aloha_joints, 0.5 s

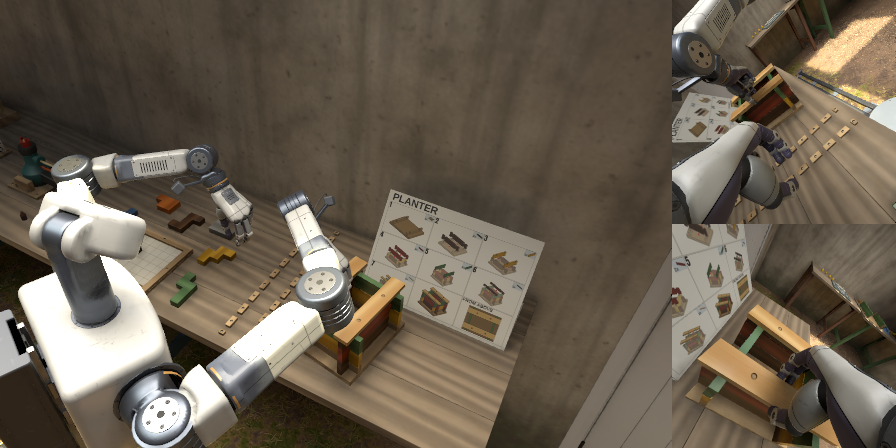R joints 99 -4 -100 67 80 -114 143, 575 12 1000, 1 0 -100, 23 -97 0, 35, tips 16 21 124, 24 71 125, 6 71 125, -10 43 56, -22 42 51. L joints 85 77 -78 111 117 -70 -44, 450 286 1024, 0 0 -100, -25 97 0, 29, tips 15 -25 124, 24 -68 126, 6 -69 125, -10 -40 66, -21 -39 59. Torso joints 677. Base. Camera -14 -735 1994, 47 60 -64, 80 -60 2
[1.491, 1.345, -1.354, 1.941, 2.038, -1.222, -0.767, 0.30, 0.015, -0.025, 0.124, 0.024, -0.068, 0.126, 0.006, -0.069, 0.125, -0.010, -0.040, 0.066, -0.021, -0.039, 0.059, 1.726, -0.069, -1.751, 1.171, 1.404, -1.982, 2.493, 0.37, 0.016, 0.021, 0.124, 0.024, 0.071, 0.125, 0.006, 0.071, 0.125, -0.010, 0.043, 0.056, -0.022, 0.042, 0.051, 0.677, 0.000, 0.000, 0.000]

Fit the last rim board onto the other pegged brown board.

[1.495, 1.344, -1.351, 1.941, 2.039, -1.227, -0.762, 0.30, 0.015, -0.025, 0.124, 0.024, -0.068, 0.126, 0.006, -0.069, 0.125, -0.010, -0.041, 0.066, -0.021, -0.039, 0.059, 1.789, -0.043, -1.728, 1.176, 1.432, -2.016, 2.454, 0.58, 0.015, 0.012, 0.124, 0.024, 0.082, 0.125, 0.006, 0.081, 0.126, -0.010, 0.042, 0.060, -0.022, 0.041, 0.054, 0.676, 0.000, 0.000, 0.000]
